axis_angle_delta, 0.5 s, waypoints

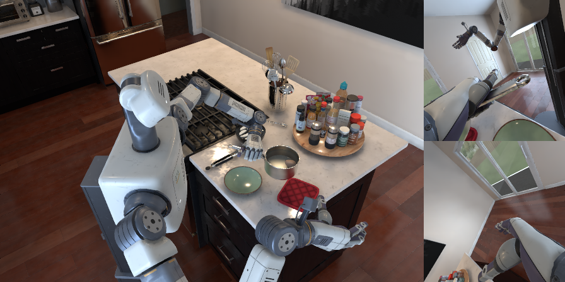R 571 -149 498, 44 86 -26, 81 -50 -29, 96, tips 15 -12 123, 21 106 124, 4 106 125, -13 107 122, -28 104 102. L 336 387 152, -25 -50 -83, -11 86 -49, 0, tips 62 -98 78, 19 -36 73, 5 -35 72, -9 -32 64, -22 -31 63. Base. Camera 323 -693 1192, -9 76 -64, 100 7 -6

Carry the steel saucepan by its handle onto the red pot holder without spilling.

right position: -0.2 -0.1 0.1; rotation: 0.60 -0.79 0.11 0.1
left position: 2.4 -1.8 -0.5; rotation: 0.02 -0.91 0.41 4.7; thumb: 0.4 0.3 0.2; index: 0.0 -0.1 -0.5; middle: 0.0 -0.1 -0.5; ring: 0.0 -0.3 -0.5; little: 0.0 0.0 -0.3
base: 0.0 0.0 0.0
